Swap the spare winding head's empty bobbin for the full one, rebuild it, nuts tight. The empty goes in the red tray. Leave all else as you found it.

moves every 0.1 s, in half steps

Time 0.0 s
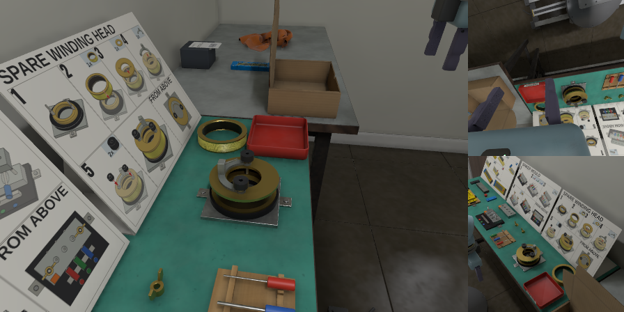C534 R584540372500600501484501401072e582449301

R500500500500500500460
R483506500500510500500
R455518497500526500500
R438524497497546500500
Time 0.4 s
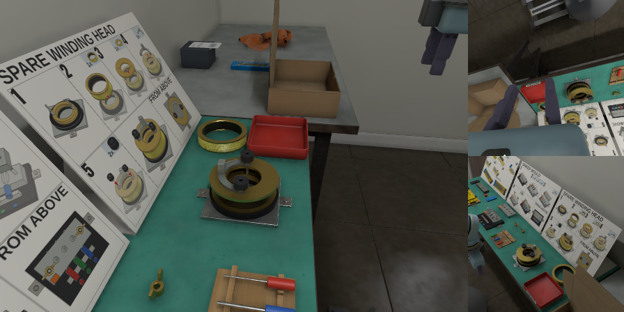C534 R578542372500600500471500404038e580449301

R436524498499566499500
R438522502500578500500
R441520502500580500500
R443520505500582500500
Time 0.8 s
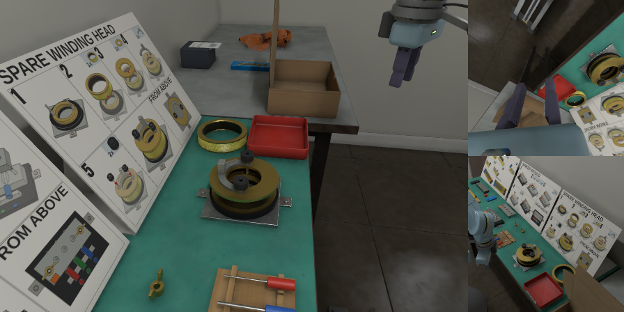C534 R565547373500600500422500437032e574451305

R443522505500584500500
R443522505500586500500
R443522508499588499500
R446522508499588499500
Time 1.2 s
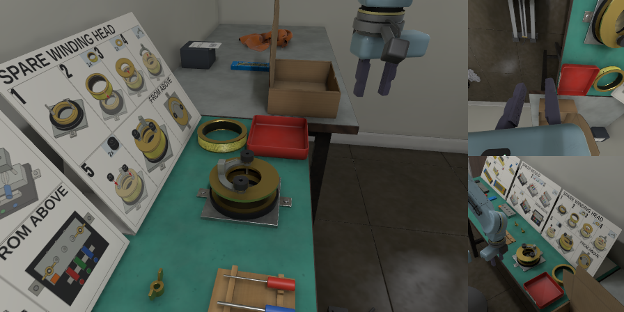C534 R552552374500600500400500498032e566453308

R445524507501592499500
R448524507501592499500
R448524507500594500500
R448526507500598500500
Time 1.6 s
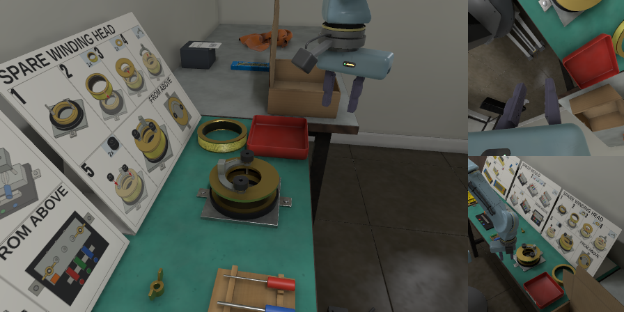C534 R540557376500600500424500564032e555457311

R450526504500600500500
R450526501500602500500e448522504
R449526500500604500500
R451526498500604500500
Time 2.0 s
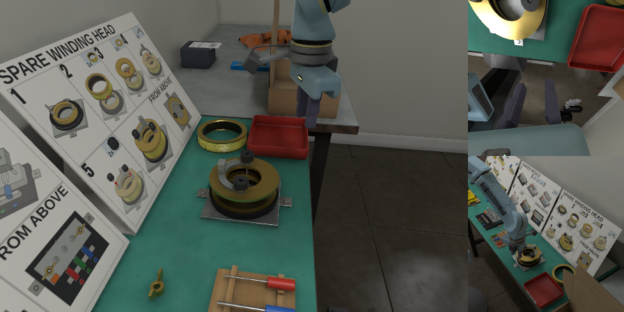C534 R529563376500600500491500600032e542462312

R451528495500606500500
R449528491500606500500
R446528488500604500500
R445528487501592499500
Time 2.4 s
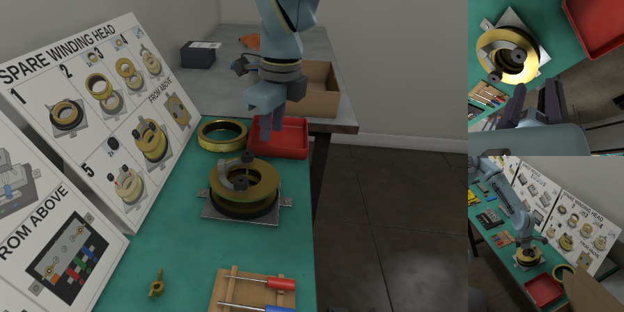C534 R517569374500600500565500576032e527470309

R441528488501566499500
R453520493500536500500
R477510497500514500500
hold
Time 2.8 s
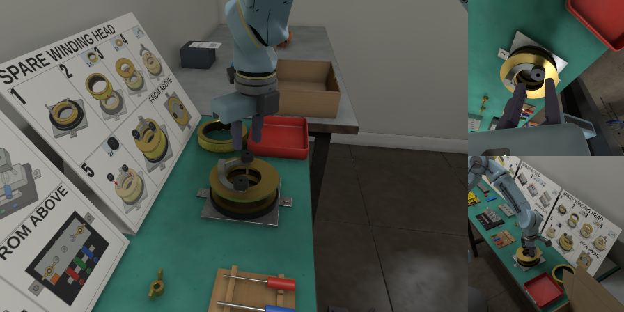C534 R509573373500600500582500558032e517476305

hold
R503516503499500501500
R503532506
R501538504
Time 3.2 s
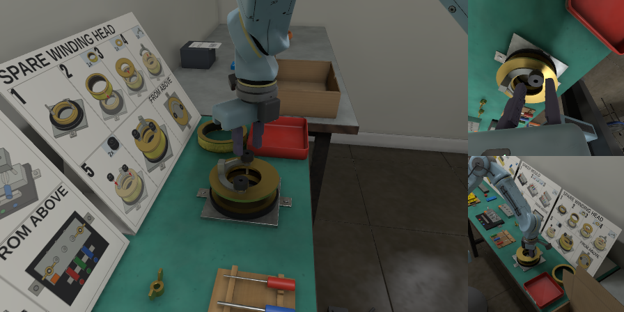C534 R510577374500600500582500558032e516478307

R500532500
R497522497
R496512496
hold
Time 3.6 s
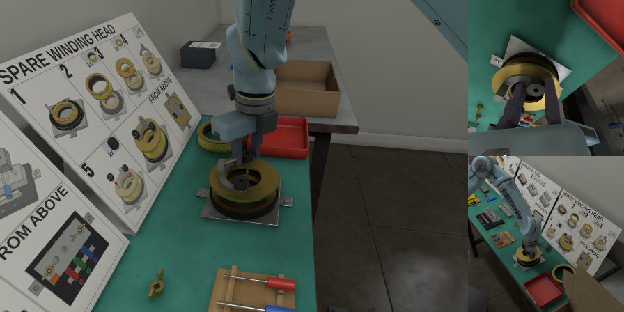C534 R509582373500600500582500558032e515480309

hold
R500500500500500500468
hold
hold
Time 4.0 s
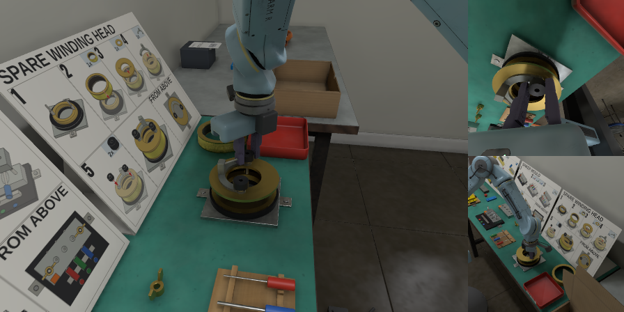C534 R509582373500600500582500558024e515480309

hold
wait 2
R501500501
hold
hold
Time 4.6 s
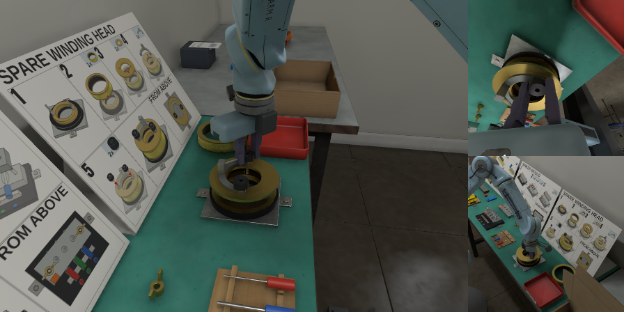C534 R509582373500600500582500558024e514480309

R499500504500470500500e517492511
R496500507500436500500
R493500507501410501500
R490500507501396501500
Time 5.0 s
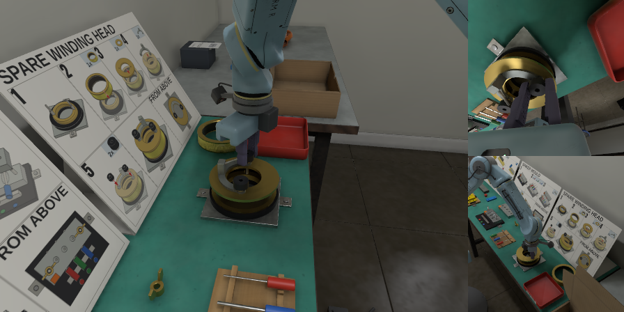C534 R508582374500600500551500586024e519478312

R490500504499390501500
R489500503499390501500
R489500500500390503500
R489500497499388501500
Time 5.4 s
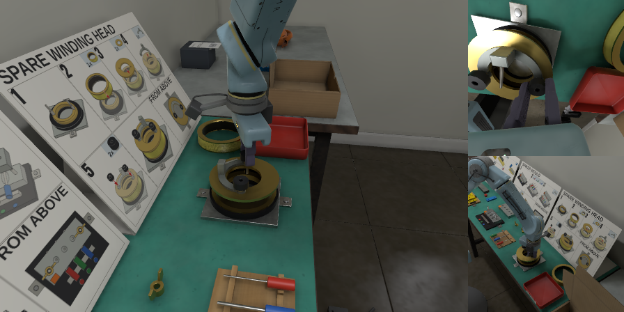C534 R506582374500600500480500598024e526475317

R490500493499390501500
R492500491499388501500e538490527
R494500489499390501500
R496500487499388501500
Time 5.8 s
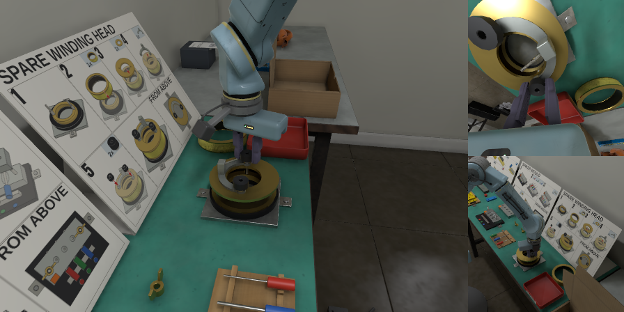C534 R503582373500600500408500540024e534473322

R499498487499390501500
R502498487499388501500
R504498487499388501500
R507498487499392501500
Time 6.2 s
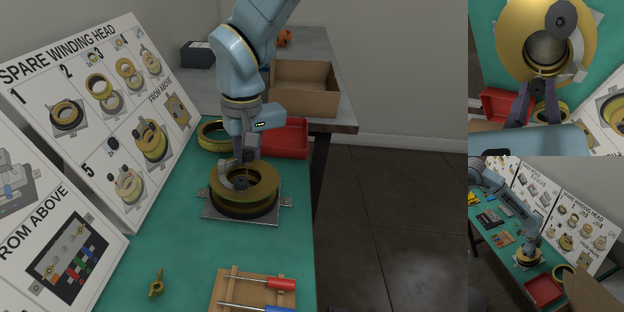C534 R503582370500600501410500456024e540472326

R510498490499392501500
R511498492499390501500
R513498493499390501500
R516498496497388500500e545504529
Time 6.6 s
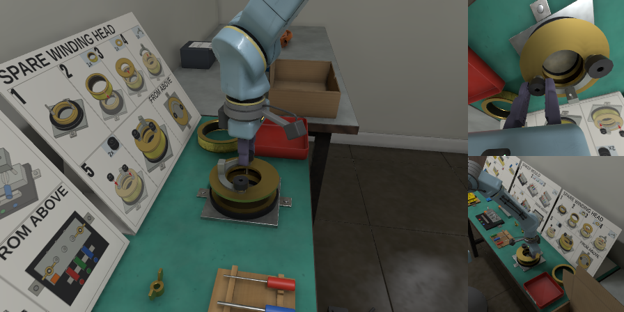C534 R505582368500600501473501404024e548472331

R516498499497392500500e545506529
R516498502499392501500e541508527
R513498504499392501500e539510526
R513498507497392500500e538512527
